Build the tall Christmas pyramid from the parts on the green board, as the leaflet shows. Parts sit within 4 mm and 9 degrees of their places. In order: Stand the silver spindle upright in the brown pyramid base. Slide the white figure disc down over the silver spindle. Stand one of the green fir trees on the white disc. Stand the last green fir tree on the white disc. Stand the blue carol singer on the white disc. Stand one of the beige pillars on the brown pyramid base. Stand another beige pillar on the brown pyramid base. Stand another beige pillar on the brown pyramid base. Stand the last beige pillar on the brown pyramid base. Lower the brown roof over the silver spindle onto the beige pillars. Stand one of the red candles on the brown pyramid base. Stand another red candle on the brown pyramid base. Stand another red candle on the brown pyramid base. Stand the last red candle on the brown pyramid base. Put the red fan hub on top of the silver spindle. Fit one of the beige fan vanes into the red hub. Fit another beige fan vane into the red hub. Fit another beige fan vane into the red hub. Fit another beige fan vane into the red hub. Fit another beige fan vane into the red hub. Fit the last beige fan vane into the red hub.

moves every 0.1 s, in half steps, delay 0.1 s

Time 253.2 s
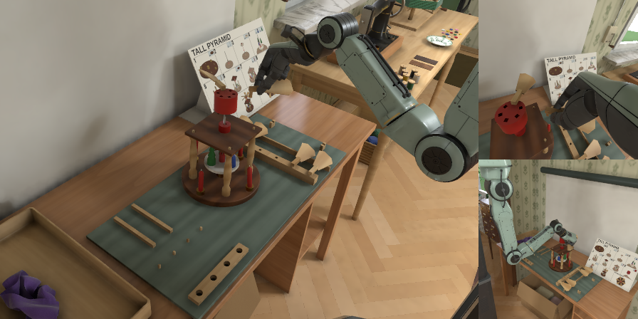C539 R526629491454588491485502599000t519542649i522568650m508554576r487551567e614616409

R453448440500534497500
R457470444500530497500
R473500465500518497500
R487518485499508498500
R495516497t502510497i502490497
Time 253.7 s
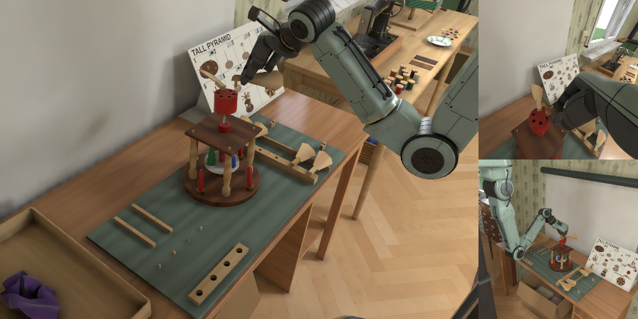C539 R516618477455589506514501599000t519542649i522568650m508554575r487551567e606615410

Rt502507498i501494498
Rt502505499i501495499m500499502r500500501
R500500500m500499503r500499503
Rm500499504
Rr500499503
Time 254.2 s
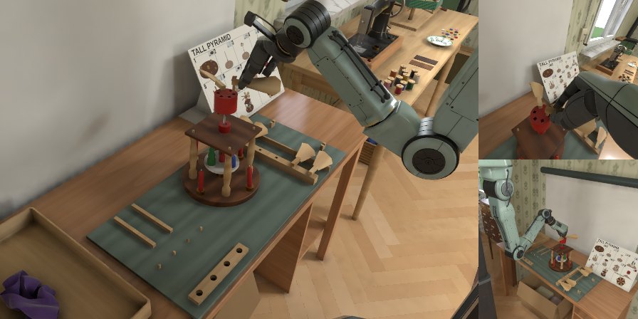C539 R515620477455589505515502599000t520542649i522569651m508553577r487551568e606615410

hold
hold
hold
R500502503496500498500
R502504506490500498500
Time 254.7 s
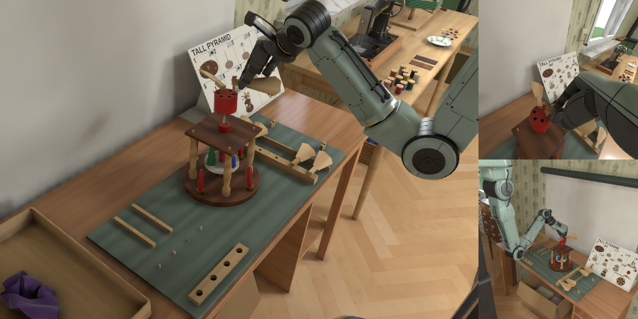C539 R515620477455589505515502599000t520542649i522569651m508553580r487550571e606615410

R502506506492500499500
R501510504494502500500
R500508503
R500506503
R500506503
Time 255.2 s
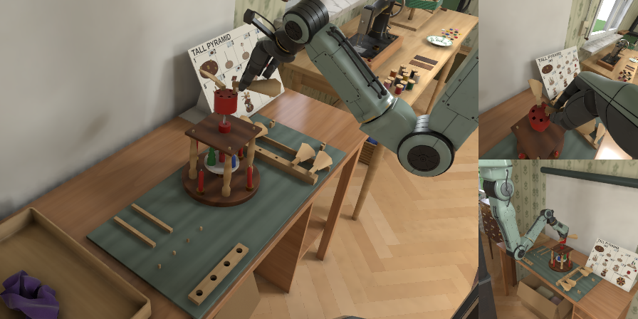C539 R516622478456590500516507598000t520542649i522569651m508553580r487550571e604614411

R501506502
R500506500
R500506500
R499504498
R500504497
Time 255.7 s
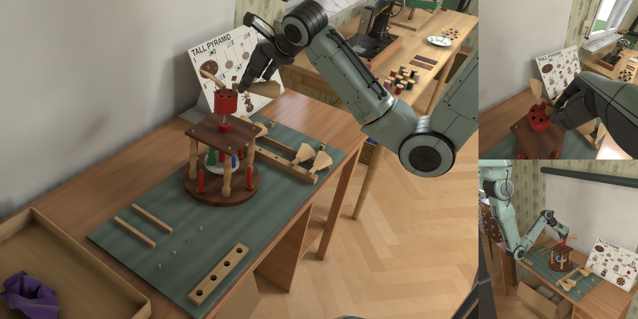C539 R516624478456590500516507598000t520542649i522569651m508553580r487550571e605615411

hold
hold
hold
hold
Rt500505499m500500501
hold
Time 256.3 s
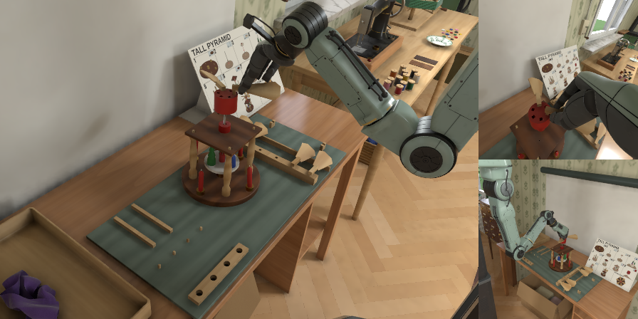C539 R516624478456590500516507598000t520542649i522569651m508553580r487550571e605615411

hold
R500504500
R500510500
R502514499
R502512499
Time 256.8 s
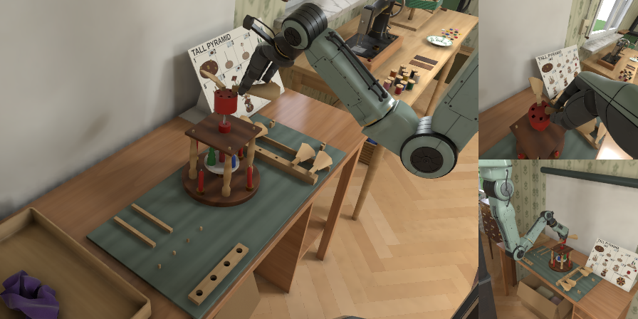C539 R516625478456590500516507598000t520542649i522569651m508553581r487550571e606615411

hold
R500502500
hold
hold
hold
R500500503500490500500
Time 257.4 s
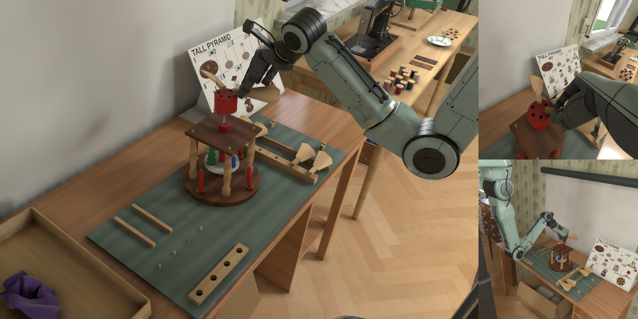C539 R516627478456590500516507598000t520542649i522569651m508553581r487550571e607615410

R499500508500482500500
R501498513500474500500
R499500514500468500500
R497500515500466500500
R496500517500466500500
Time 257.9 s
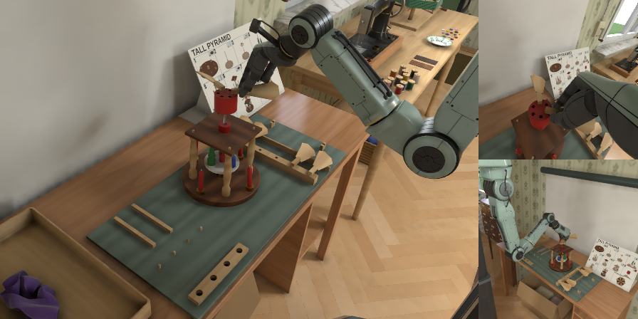C539 R516627480457590492497507600000t520542649i522569651m508553581r487550571e608615411

R496500517500464500500t501506498i501493498
R495500515500464500500t501507498i501492497m500500499r500500499
R493498514500466500500t501508498i501491497m500500497r500501498
R493498514498466501500t501510497r500501497
R493500514498466501500t501509497i501492497m500501497
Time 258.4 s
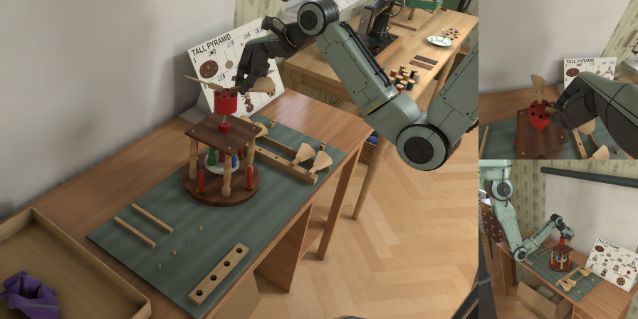C539 R514627483463590478464508593000t520542649i522568650m508553580r487550570e606614416

R491500514501466502500t501510497i501491497r500501498
R489500512501466502500t501510497i501490496m500501498
R489498512500466500500i502489496
R488498510500466500500
R489500509500466500500
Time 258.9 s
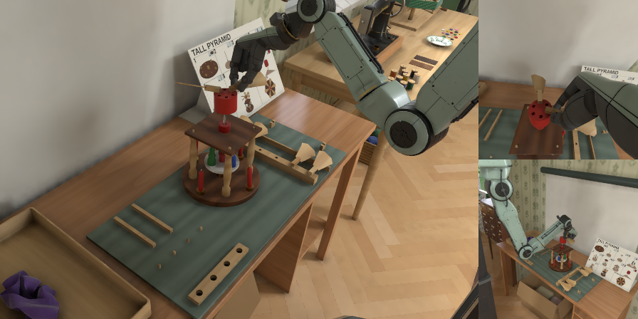C539 R512627486471590467436507576000t520542649i522568650m508554576r487552568e601612425

R491500508500472500500
R494498505500482500500
R497498503500492500500t501509497i501491497
Rt501506499i501494499
Rt501505499i501495499m500499502r500499502
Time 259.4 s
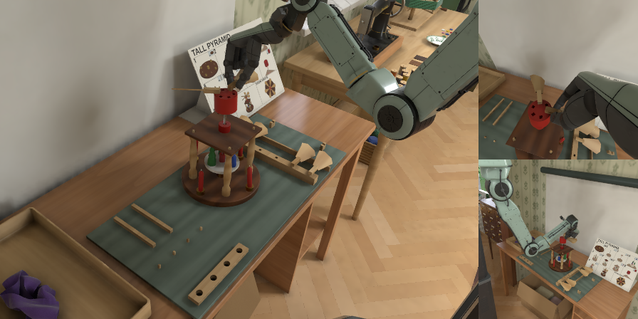C539 R510627488479590462421507560000t520542649i522568650m508554576r487552568e597609433

Rm500499503r500499503
Rt501505499
R500502500t500502499i500498499m500501500r500500499
R499504498t499500500i499500500m500500498r500501498
Rt500499500i500501500m500500498
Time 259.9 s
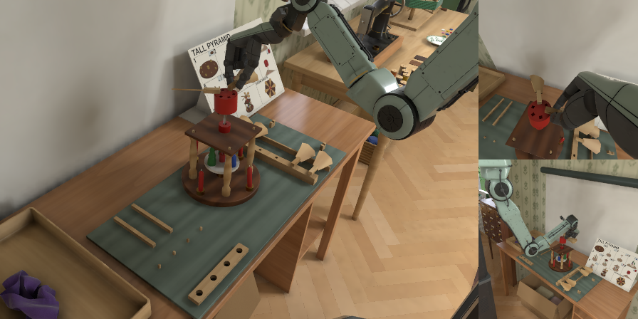C539 R510627488479590462421507561001t520541649i522569651m509554578r487551570e597609433

Ri500501500m500500498
Rt500499500i500501500
Rt500498500i500502500
Rt500495500i499506500m500500502r500499501
Rr500498505
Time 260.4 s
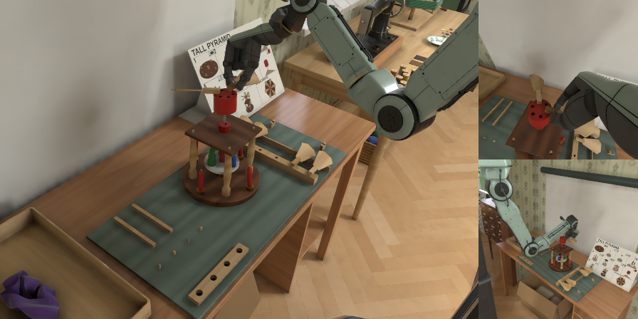C539 R510627488479590462421507561004t519539649i522571651m509554576r487552568e597609432

Rt500498500m500499508r500499506
Rm500499505r500499507
Rm499499508r500499506
R504488505m499500506r500498505
R509470513m499500506
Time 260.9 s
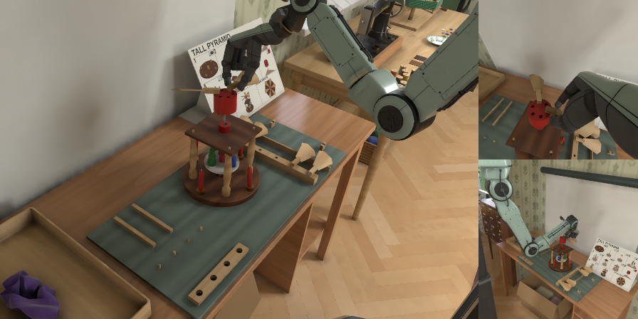C539 R510627488479590462421507561010t519536649i521576651m508553583r487550576e597609432

R516456528506500498500i500499499
R525450542512500492500m500500502
R531464563518500490500
R531486587521500487500
R530510596521500487500
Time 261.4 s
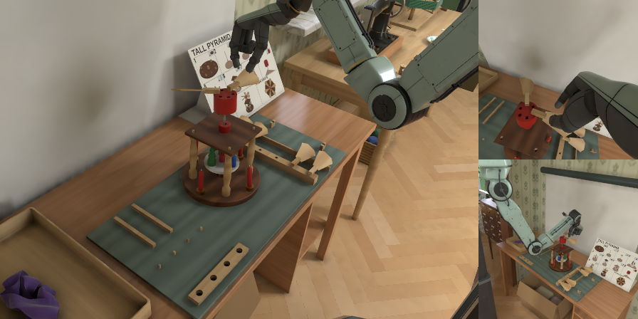C539 R516617498483594470421506561009t519536649i521575650m508553590r487548579e595606439

R530528593524500488500
R526558570521500490500
R517586541516502491500
R510604518513502494500
R505610503510500496500
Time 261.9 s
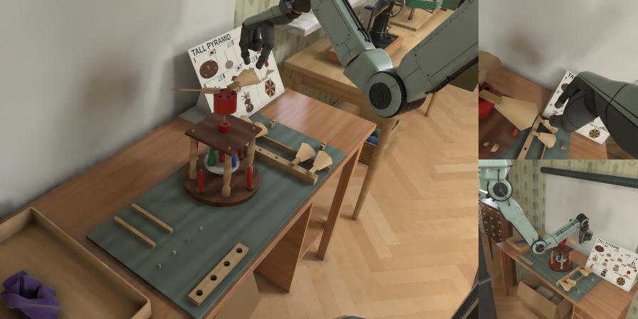C539 R523629519493599487422503562009t519536649i521575650m508553590r487548579e595604444

R504614499509500498500
R504614499509500498500
R503612497507502496500
R503610497507502496500
R505610496509500498500
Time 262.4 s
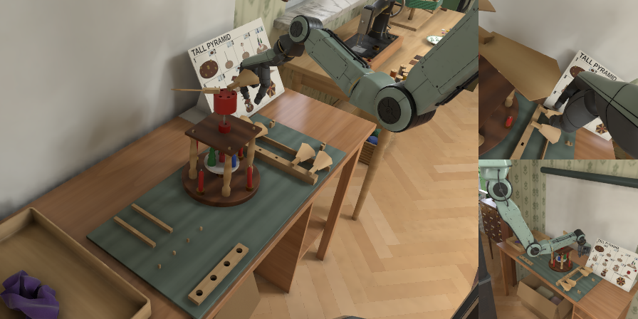C539 R525659521497600493422502563009t519536649i521575650m508553590r487548579e599608437

R505604496507500499500
R502582496
R500554497503500500500
R499530498
hold
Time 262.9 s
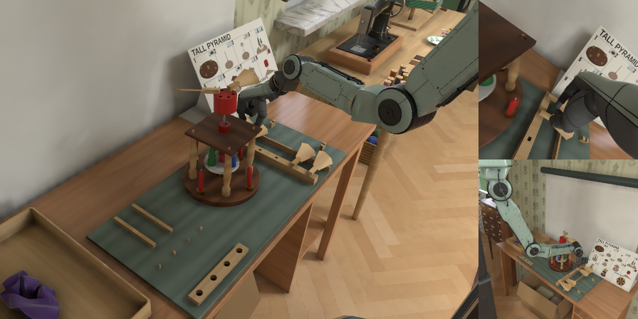C539 R526682521499600498422501562009t519536649i521575650m508553590r487548579e599608436

hold
hold
hold
hold
hold
R502516499498502501500
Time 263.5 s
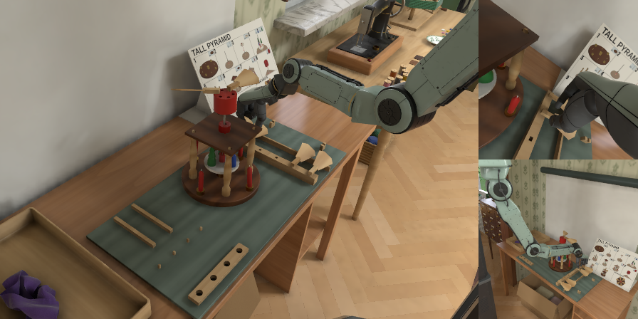C539 R525684521499600498422500562009t519536649i521575650m508553590r487548579e599608436

R502532499t500502499
R500536500498502501500t500504499i500499500
R498530501t501508498i501495499m500500497r500501498
R500518500t500503500i500498500m501500500r500500501
R500506500t500503501i500497501m500500501r500500501
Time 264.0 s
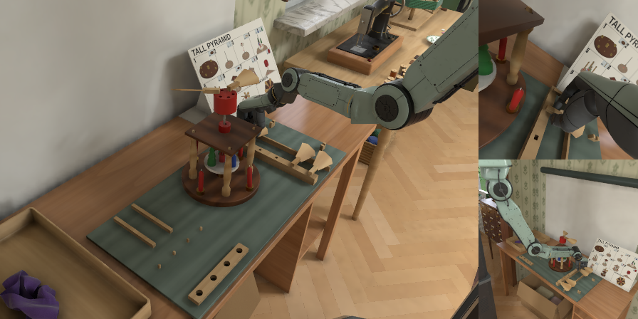C539 R526692521498600497423500564002t520541648i521573649m508553588r487549578e598607438

R500502500t500496501i500498501
R500502500t500497500i501496500
Ri501494500
Ri501495500
Ri500496500
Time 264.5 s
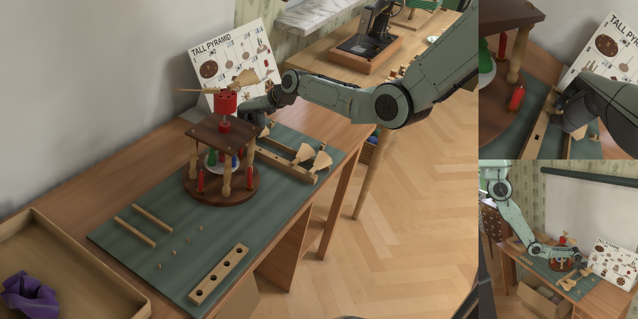C539 R526692521498600497423500564003t520539649i522569651m508553590r487548580e597607439

Rt500504499i500496498m500500499r500500499
Rt501508498i501493497m500500496r500500497
Rt501511497i502491496r500500496
Rm500500496
Rm500500496r500500497
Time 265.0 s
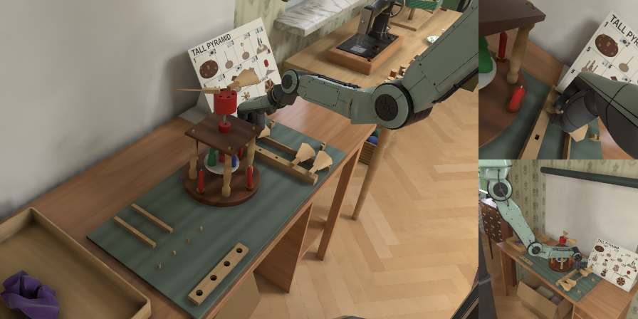C539 R526692521498600497423500564000t520541648i522567650m508553586r487548576e597607439

Ri501490497m500500496r500500497
Rm500500496r500500497
R500496500m500500496r500501497
R500484500m500500496r500501497
R498466501
